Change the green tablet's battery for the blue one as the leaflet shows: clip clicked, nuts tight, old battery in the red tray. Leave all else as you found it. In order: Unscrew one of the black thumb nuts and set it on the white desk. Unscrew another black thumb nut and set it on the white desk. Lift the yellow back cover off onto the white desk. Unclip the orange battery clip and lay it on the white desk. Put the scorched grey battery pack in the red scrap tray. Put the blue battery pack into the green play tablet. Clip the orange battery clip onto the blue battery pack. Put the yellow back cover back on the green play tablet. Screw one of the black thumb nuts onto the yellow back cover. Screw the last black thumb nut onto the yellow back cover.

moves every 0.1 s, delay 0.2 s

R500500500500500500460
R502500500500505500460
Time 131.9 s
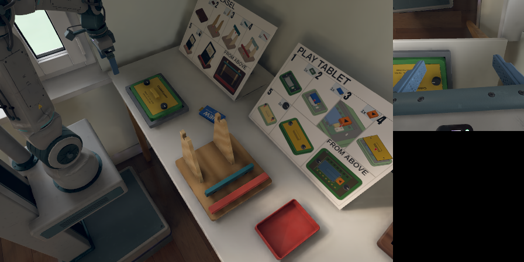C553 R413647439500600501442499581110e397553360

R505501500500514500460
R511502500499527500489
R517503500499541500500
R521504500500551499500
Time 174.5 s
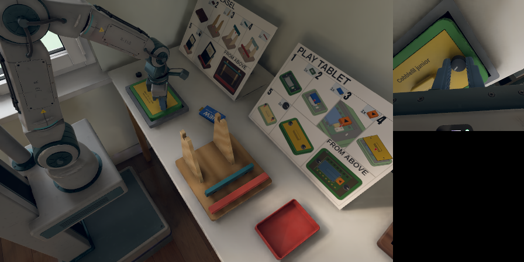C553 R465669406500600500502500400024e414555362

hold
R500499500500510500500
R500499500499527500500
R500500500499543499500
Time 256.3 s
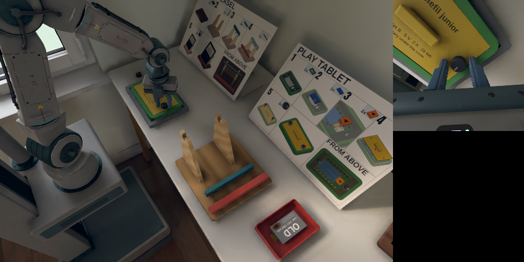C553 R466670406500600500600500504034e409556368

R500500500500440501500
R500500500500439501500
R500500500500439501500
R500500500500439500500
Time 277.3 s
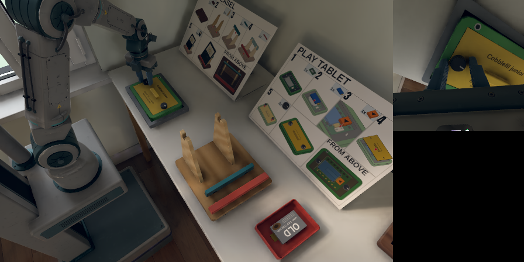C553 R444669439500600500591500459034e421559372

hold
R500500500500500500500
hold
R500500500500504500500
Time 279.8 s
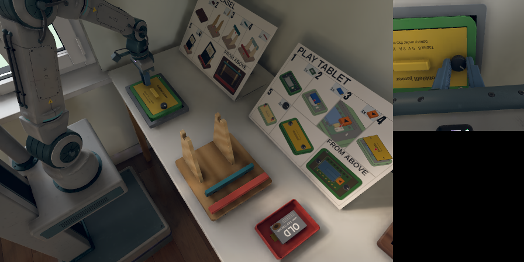C553 R444669439500600500463500593024e408558379

R499501500499564500500
R499501500500564500500
R500501500500564500500
R500501500500564500500
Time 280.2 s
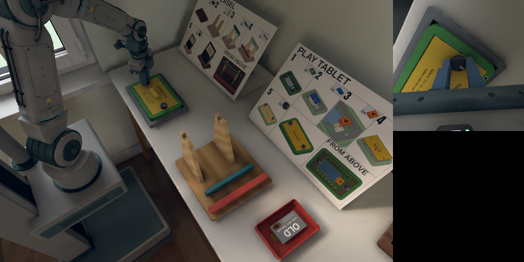C553 R444669439500600500539500592024e406558380

R500501500500564500500
R500501500500564499500
R500501500500561499500
R500501500500552499500
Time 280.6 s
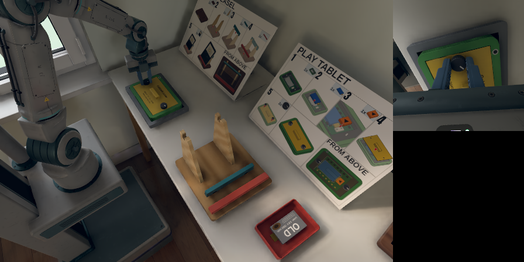C553 R444670439500600500596500528024e404559382

R500501500500542500500e491502507
R500501500500530500500e488503509
R500501500499516500500
hold
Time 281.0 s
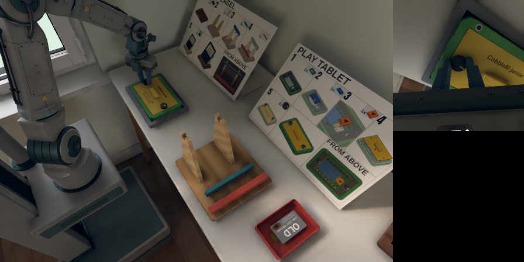C553 R444670439500600500589500455024e400559383

hold
R500500500500500500510
hold
hold
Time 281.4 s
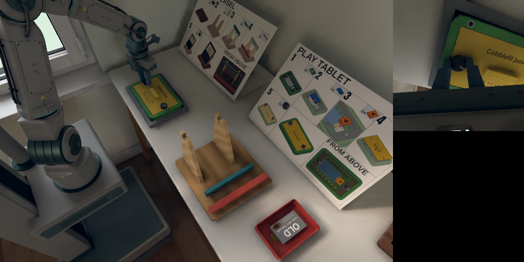C553 R444670439500600500582500443024e398560385

hold
R500500500500497500500
R500500500500483500500
R500500500500465500500
R500500500500449500500
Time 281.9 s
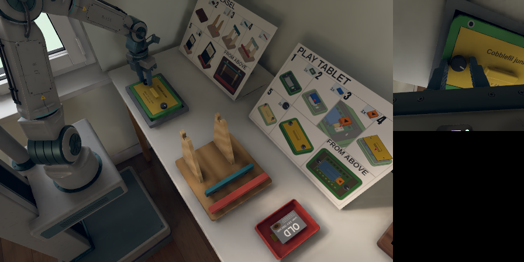C553 R444670439500600500583500444034e398560385

R500500500500441501500
R500500500500437501500
R501500500500436501500
R500500500501436501500
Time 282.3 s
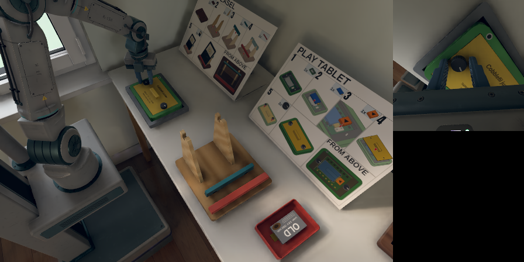C553 R444670439500600499599500514034e402559383

R500500500501436501500
R500500499500437500500
R500500500500437500500
R500500500500436501500
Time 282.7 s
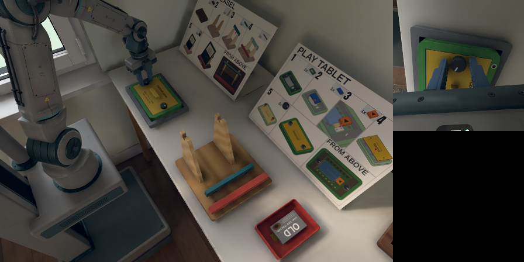C553 R444670439500600500560500580034e404559381

R500500500500436501500
R500500500500436500500
R500500500500436500500
R500500500500436501500
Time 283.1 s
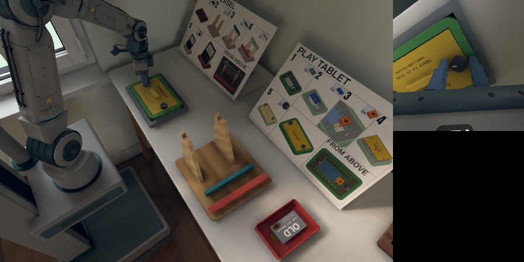C553 R444670439500600500466500594034e408559379

R501500500500436501500
R500500500500436501500
R500500500500437500500
R500500499500437500500
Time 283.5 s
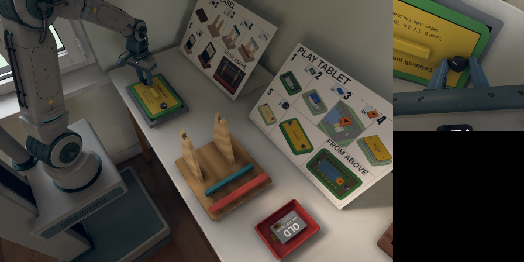C553 R444670439500600500409500542034e410559378

R500500499500436500500
R500499500500436501500
R500500500500436501500e504500498
R501500500500436500500
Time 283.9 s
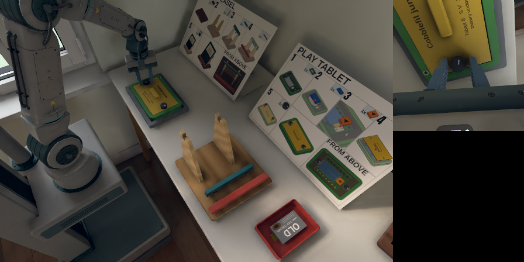C553 R444670439500600500415500447034e414559376

R500500500500436500500
R500500500500436501500
R500500500500436501500
R500500500501437501500
